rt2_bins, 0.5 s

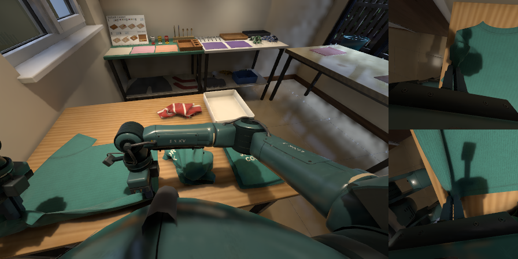R 293 97 858, -27 0 -96, 96 -1 -27, 5. L 280 418 911, -29 21 -93, 95 -1 -30, 5. Base. Head -10 46. Camera 108 -14 1312, 68 -12 -72, -17 -99 0

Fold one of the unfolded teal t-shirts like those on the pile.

0 145 127 126 128 162 128 240 172 130 121 124 158 93 240 128 128 128 128 128
